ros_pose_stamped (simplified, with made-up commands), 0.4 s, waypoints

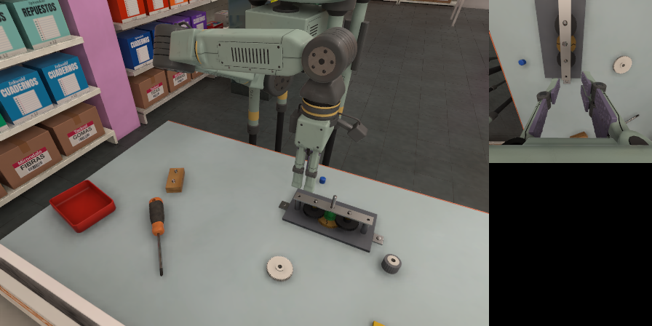R 561 290 128, 0 0 -100, 99 13 0, 38. Base. Camera 1002 440 520, -64 -45 -63, -57 82 0
pose: {position: {x: 0.5610, y: 0.2904, z: 0.1280}, orientation: {x: 0.658, y: 0.753, z: -0.002, w: 0.001}}
gripper: {position: 0.0377}
base: {forward: 0.0000, left: 0.0000, turn_left: 0.000}

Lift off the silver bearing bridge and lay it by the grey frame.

pose: {position: {x: 0.5421, y: 0.3512, z: 0.1015}, orientation: {x: 0.658, y: 0.753, z: 0.002, w: -0.001}}
base: {forward: -0.0004, left: 0.0003, turn_left: 0.000}
